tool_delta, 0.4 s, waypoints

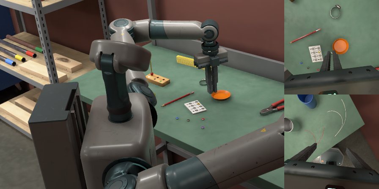R 383 813 1159, 0 100 0, -2 0 -100, 128. L 183 934 1717, 0 100 -1, 94 1 33, 11. Camera 992, -5 47 88, 99 11 0

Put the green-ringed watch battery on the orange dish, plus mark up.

R500500500500500500500 L515544521499501500498
